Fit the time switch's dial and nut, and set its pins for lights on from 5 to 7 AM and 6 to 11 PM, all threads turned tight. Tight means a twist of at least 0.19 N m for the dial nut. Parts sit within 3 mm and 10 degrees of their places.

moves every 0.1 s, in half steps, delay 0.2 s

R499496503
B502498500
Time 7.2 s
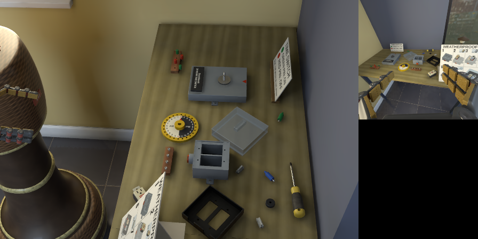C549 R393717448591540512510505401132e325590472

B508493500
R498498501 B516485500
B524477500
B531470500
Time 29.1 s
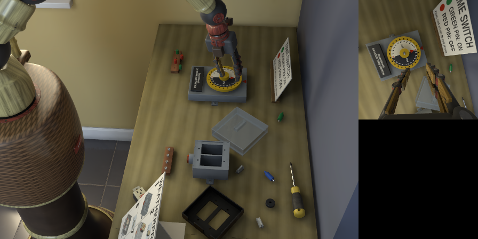C549 R530767536523597508591481464048e451619507

R519496383493486485500
R519494383491486489500
R518496382490488492500
R518496382489488494500
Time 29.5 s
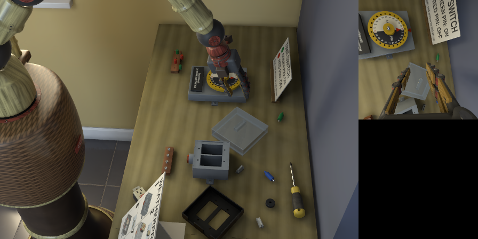C549 R535767513534594508592469474048e451616494

R518496382488488497500
R520494381488488499500
R518496382487486500500
R518498382487486501500
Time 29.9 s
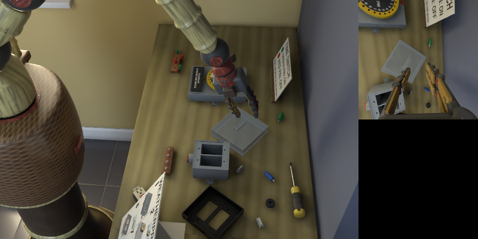C549 R540767490536593504592465485048e453616482

R518496382488488503500
R518496382488488508500
R518494382489488509500
R517498382489486514500
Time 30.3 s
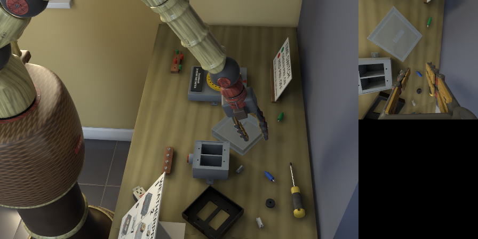C549 R545767466535594500594465496048e455618469

R517500382492486517500
R516506385495486522500
R513526393496486526500
R512548406498486529500
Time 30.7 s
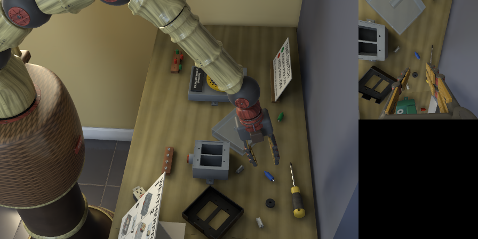C549 R549768442525597498597476508048e458623457

R508574435502488528500
R502582462503490525500
R498570486502494514500
R497544497500498504500
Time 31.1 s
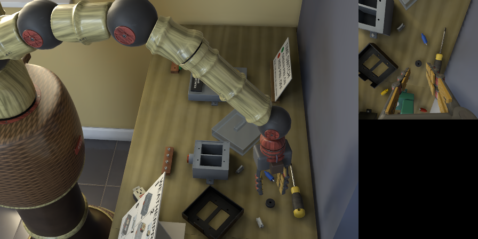C549 R552779426505600500598496517048e465642446

R497516503
R495502504
hold
hold
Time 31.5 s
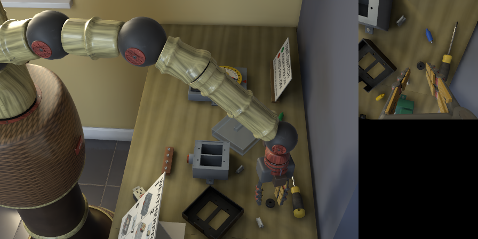C549 R552788425500600500598500519048e469654444

hold
hold
hold
R496496502
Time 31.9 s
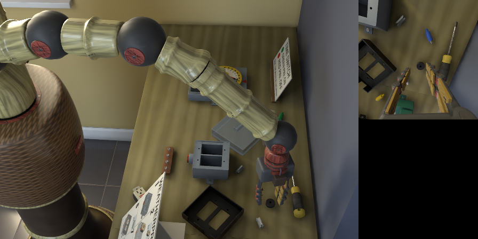C549 R552788425500600500598500519048e469655445

R496496502
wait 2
R503510507
R509522511500500500492
R507530510
